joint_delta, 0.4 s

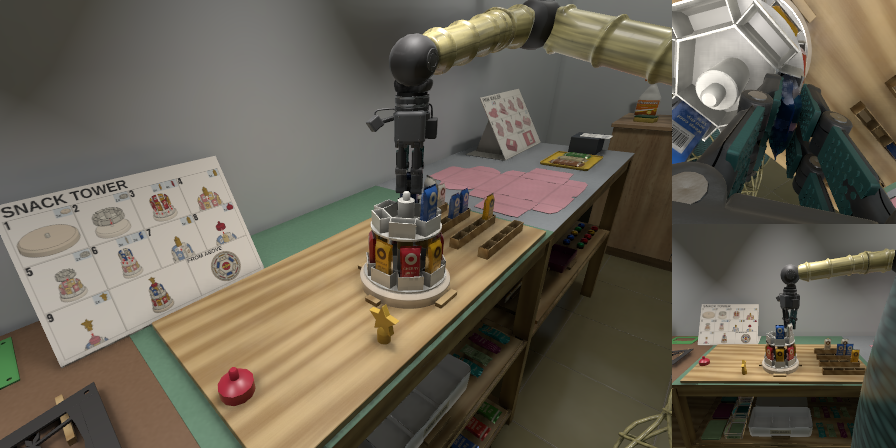R joints 117 51 65 109 -75 -82 -119, 703 -243 1002, 0 0 -100, -14 -99 0, 15. Torso joints 601. Base. Camera 734 480 1246, 16 -89 -42, -99 -15 -5

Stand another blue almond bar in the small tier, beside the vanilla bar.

R500500500500500501501511 B500500500
